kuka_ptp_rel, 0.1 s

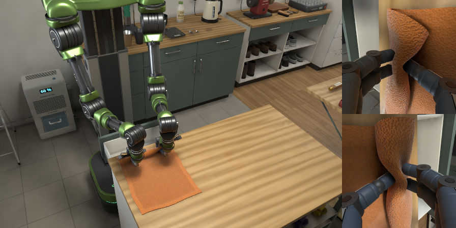R joints -17 17 87 -1 -101 -163, 471 -77 837, -61 0 -79, -79 1 61, 9, tips 0 -13 145, 12 12 146, -12 13 146. L joints -16 17 87 -1 -101 -164, 473 83 837, -60 0 -80, 80 -1 -60, 8, tips 0 12 144, 12 -13 146, -12 -13 146. Torso joints 617. Base. Camera 1425 -376 1901, -69 37 -62, 46 89 2

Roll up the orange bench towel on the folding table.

R: PTP_REL {A1 -0.37, A2 -1.21, A3 2.07, A4 -0.89, A5 1.56, A6 0.20}
R: GRIP(20.6)
R: SET_thumb({thumb_x 0.0, thumb_y -1.7, thumb_z 0.4})
R: SET_index({index_x 0.0, index_y 1.6, index_z 0.6})
R: SET_middle({middle_x 0.0, middle_y 1.9, middle_z 0.6})
L: PTP_REL {A1 -0.34, A2 -1.23, A3 2.08, A4 -0.82, A5 1.60, A6 0.18}
L: GRIP(20.7)
L: SET_thumb({thumb_x 0.0, thumb_y 2.3, thumb_z 0.0})
L: SET_index({index_x 0.0, index_y -1.6, index_z -0.3})
L: SET_middle({middle_x 0.0, middle_y -1.6, middle_z 0.1})
